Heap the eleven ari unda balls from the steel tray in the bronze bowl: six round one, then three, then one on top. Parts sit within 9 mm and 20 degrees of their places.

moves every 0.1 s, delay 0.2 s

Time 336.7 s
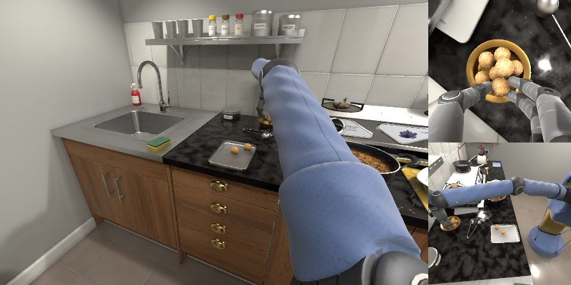C526 R582591527508600498404507472027t500475676i515526678m485523678e550520403 E457526

R499490498t500506499m500495499e502509503
R499483498m500494498e502504501
R498479495e502497499
R491479485500499502500i500494499e499483494
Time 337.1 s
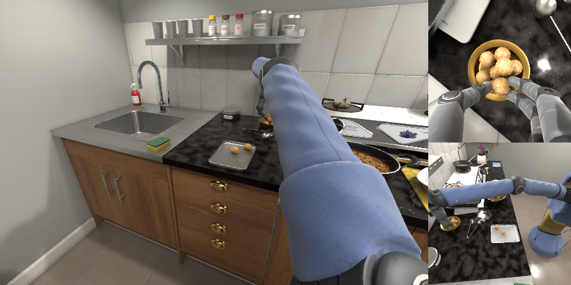C526 R582589527508600498404507472027t500475677i515526678m485523678e550519403 E457526

R481482473500497503500t500507498e499468488
R472487461499496503500e502460483
R469493455499496503500t500508497i500494498m500494498e508463482
R469497454498497503500e519472483
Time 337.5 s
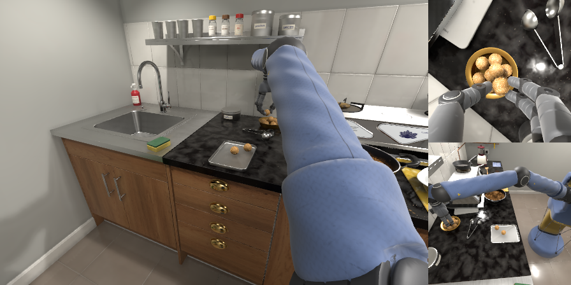C526 R577582520505600499405505470027t500475677i515525678m485523678e550506398 E457526

R470500455497497503500e526480484
R469500455497497504500
R467499453497496504500
R467498452497496503500
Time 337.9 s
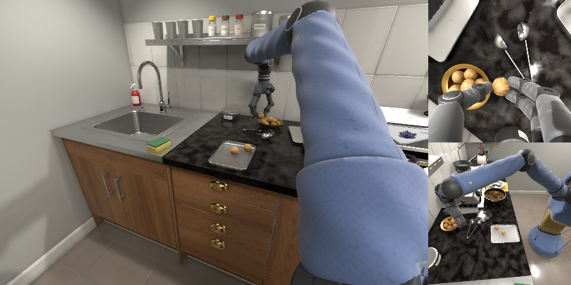C526 R563582502501600498407501464026t500475676i515525678m485523678e561488388 E457526

R466498452497496503500
R466499452497496504500
R466500453497496504500
R466499453497496504500
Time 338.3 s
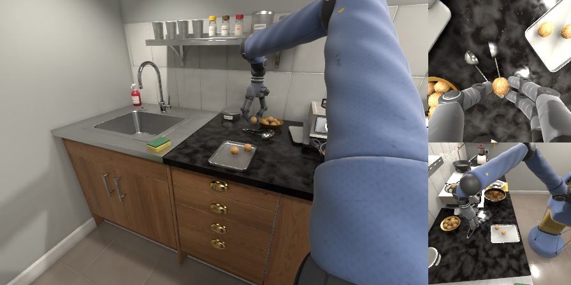C526 R549581483497600496409496459026t500475676i515525678m485523678e576478377 E457526

R465499453497496504500
R466501453497496504500
R466504454497496504500
R471511460497497504500
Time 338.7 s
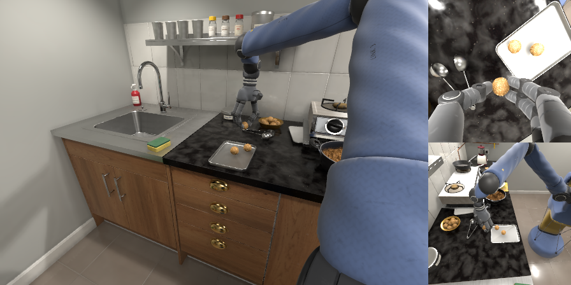C526 R535582464493600493412491454026t500475676i515525678m485523678e588475370 E457526

R477519468497497504500
R486522480497497503500
R493519490498497503500
R497511496
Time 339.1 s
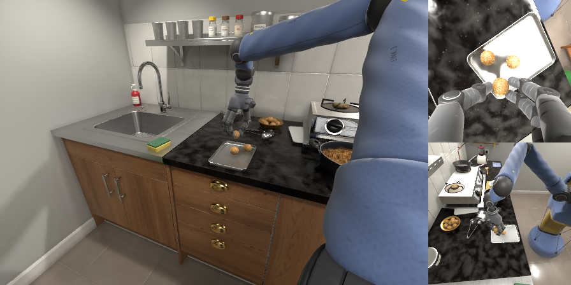C526 R524588450489599490415485450026t500475676i515525678m485523678e597478368 E457526

R499503498499499501500
hold
hold
R499504498498500502500
